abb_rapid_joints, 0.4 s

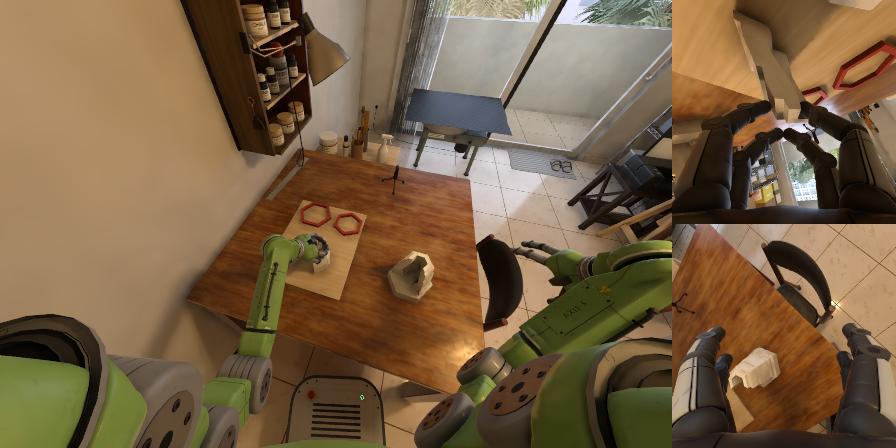R joints 54 -10 56 91 137 148 -131, 399 -519 327, 44 -15 -88, -81 -48 -33, 126, tips 18 -74 147, 18 74 147, -18 74 147, -18 -74 147. L joints -3 -10 27 85 48 -80 -129, 578 76 140, 54 -41 -74, 80 53 28, 28, tips 19 22 146, 18 -22 147, -18 -8 147, -18 7 147. Torso joints 821. Base. Camera 109 2 862, 63 2 -78, 4 -100 0
T_ROB_R: MoveAbsJ [54.0,-10.4,56.3,91.2,137.0,147.8,-131.0], vmax, fine, tool0;
T_ROB_R: g_MoveTo 126.1;
T_ROB_R: Set_thumb [18.4,-73.8,146.7];
T_ROB_R: Set_index [18.4,73.7,146.7];
T_ROB_R: Set_middle [-18.4,73.7,146.7];
T_ROB_R: Set_ring [-18.4,-73.7,146.7];
T_ROB_L: MoveAbsJ [-2.7,-9.8,27.4,85.4,47.6,-80.4,-129.1], vmax, fine, tool0;
T_ROB_L: g_MoveTo 28.2;
T_ROB_L: Set_thumb [18.8,22.2,146.3];
T_ROB_L: Set_index [18.4,-22.0,146.6];
T_ROB_L: Set_middle [-18.4,-7.7,147.0];
T_ROB_L: Set_ring [-18.4,6.8,147.2];
Set_torso [821.0];
Set_base [0.0,0.0,0.0];

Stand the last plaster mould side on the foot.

T_ROB_R: Set_index [18.4,73.6,146.7];
T_ROB_R: Set_middle [-18.4,73.6,146.7];
T_ROB_L: MoveAbsJ [-2.6,-9.8,27.8,85.5,47.8,-81.0,-128.6], vmax, fine, tool0;
T_ROB_L: g_MoveTo 6.3;
T_ROB_L: Set_thumb [18.8,-11.9,128.8];
T_ROB_L: Set_index [18.4,24.2,118.5];
T_ROB_L: Set_middle [-18.4,35.9,111.9];
T_ROB_L: Set_ring [-18.4,-37.0,111.0];
Set_base [0.1,0.1,0.0];
